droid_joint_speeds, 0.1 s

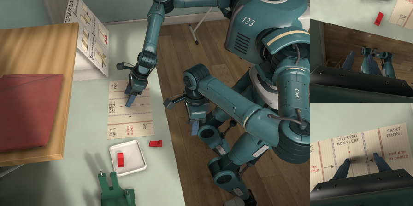R joints 86 16 -109 88 -121 64 -96, 547 -36 16, 44 0 -90, 0 -100 0, 70. L joints 92 72 -90 131 -88 91 -121, 337 267 135, 1 -1 -100, 0 -100 1, 38. Torso joints 358. Base. Camera 505 904 869, -5 -72 -69, -99 12 -4

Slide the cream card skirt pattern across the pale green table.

[0.03, 0.17, 0.00, 0.58, 0.04, 0.17, 0.25, 0.36, 0.00, -0.01, 0.00, 0.00, 0.00, 0.00, 0.01, 0.65, 0.000, 0.000, 0.000, 0.00]
